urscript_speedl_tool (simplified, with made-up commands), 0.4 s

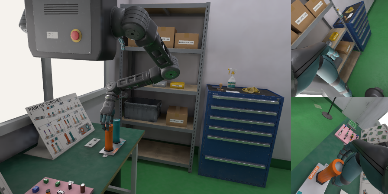R -187 408 1008, -1 100 1, -20 0 -98, 59, tips 15 10 124, 23 84 125, 6 84 125, -10 40 66. L -217 -25 1530, -1 100 0, -77 0 -64, 96, tips 15 12 123, 21 -106 124, 4 -106 125, -13 -107 122. Base. Camera 563, 1 22 97, 100 -4 0

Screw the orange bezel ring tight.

right: speedl(in_tool([0.002, -0.004, -0.001, 0.01, 0.00, -1.91]), a=5)
right: rq_move(99)
right: set_thumb([0.000, 0.000, 0.000])
right: set_index([0.000, 0.000, 0.000])
right: set_middle([0.000, 0.000, 0.000])
right: set_ring([0.000, 0.000, 0.000])
left: speedl(in_tool([0.000, 0.000, 0.000, 0.00, 0.00, 0.00]), a=5)
left: rq_move(0)
left: set_thumb([0.000, 0.000, 0.000])
left: set_index([0.000, 0.000, 0.000])
left: set_middle([0.000, 0.000, 0.000])
left: set_ring([0.000, 0.000, 0.000])
set_base([0.000, 0.000, 0.000])
